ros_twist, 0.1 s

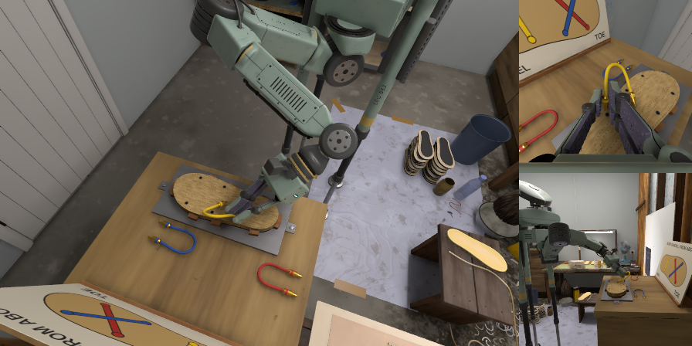R 730 16 917, 73 -44 -53, -52 -86 0, 10. Camera 935 167 1438, -50 -27 -82, -54 84 5

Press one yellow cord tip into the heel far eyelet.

twist: {linear: {x: 0.000, y: 0.000, z: 0.000}, angular: {x: 0.00, y: 0.00, z: 0.00}}
gripper: {position: 0.000}
